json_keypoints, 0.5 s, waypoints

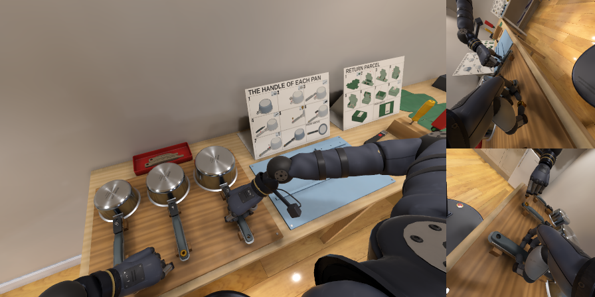R 340 -178 822, 5 3 -100, 3 100 3, 6, tips 18 32 107, 18 60 109, 7 45 62, -10 43 56, -22 42 51. L 295 88 821, 31 -6 -95, 1 100 -6, 5, tips 16 -32 107, 18 -60 108, 7 -45 63, -10 -43 56, -22 -42 51. Base. Head -23 46. Camera 124 -32 1403, 64 -27 -72, -39 -92 0
{"right": {"points": [334.4, -181.7, 941.8, 340.1, -191.3, 821.6, 340.8, -165.0, 822.4], "thumb": [18.2, 31.5, 107.1], "index": [18.3, 60.3, 108.7], "middle": [6.7, 45.3, 62.3], "ring": [-10.4, 43.4, 55.7], "little": [-21.9, 41.8, 51.2]}, "left": {"points": [258.6, 95.8, 935.2, 295.5, 100.6, 820.5, 295.2, 75.8, 822.0], "thumb": [16.3, -32.3, 107.0], "index": [18.1, -59.5, 108.5], "middle": [6.6, -44.7, 62.8], "ring": [-10.0, -42.9, 56.0], "little": [-21.7, -42.0, 51.0]}, "base": [0.0, 0.0, 0.000], "head": [-0.400, 0.799]}

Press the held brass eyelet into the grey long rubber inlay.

{"right": {"points": [338.9, -181.6, 955.3, 346.6, -194.5, 835.2, 347.2, -163.2, 836.0], "thumb": [17.2, 28.0, 107.1], "index": [17.2, 65.8, 107.7], "middle": [6.7, 43.3, 69.3], "ring": [-10.4, 42.4, 58.7], "little": [-21.8, 40.8, 54.2]}, "left": {"points": [258.6, 95.9, 935.2, 295.5, 98.2, 820.6, 295.2, 78.3, 821.9], "thumb": [16.3, -37.1, 104.1], "index": [19.2, -53.4, 105.4], "middle": [6.6, -44.7, 62.7], "ring": [-10.3, -42.5, 56.3], "little": [-21.3, -41.7, 51.2]}, "head": [-0.402, 0.798]}
